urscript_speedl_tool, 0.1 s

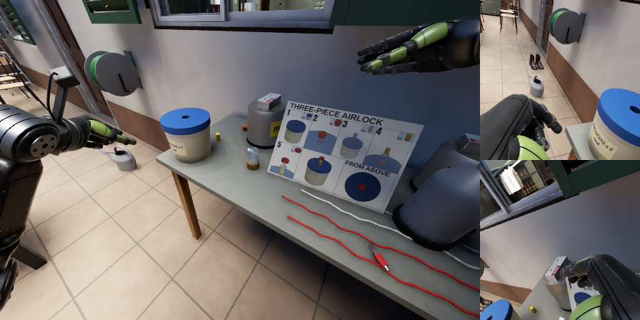R 247 58 385, -83 43 37, 39 -3 92, 96, tips 15 -12 123, 21 106 124, 4 106 125, -13 107 122, -28 104 102. L -313 241 407, 41 68 61, 80 5 -60, 35, tips 15 -12 124, 15 -81 125, 6 -43 74, -10 -40 66, -21 -39 60. Base. Head -5 38. Camera 510, 0 62 78, 100 0 0

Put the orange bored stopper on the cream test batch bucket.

speedl(in_tool([0.006, -0.009, 0.001, 0.00, 0.00, 0.00]), a=5) # right
rq_move(0) # right
set_thumb([0.000, 0.000, 0.000]) # right
set_index([0.000, 0.000, 0.000]) # right
set_middle([0.000, 0.000, 0.000]) # right
set_ring([0.000, 0.000, 0.000]) # right
set_little([0.000, 0.000, 0.000]) # right
speedl(in_tool([-0.005, -0.001, -0.007, 0.00, 0.00, 0.00]), a=5) # left
rq_move(163) # left
set_thumb([0.000, 0.000, 0.000]) # left
set_index([0.000, 0.000, 0.000]) # left
set_middle([0.000, 0.000, 0.000]) # left
set_ring([0.000, 0.000, 0.000]) # left
set_little([0.000, 0.000, 0.000]) # left
set_base([0.028, 0.203, -0.31])
set_head([0.00, 0.00])
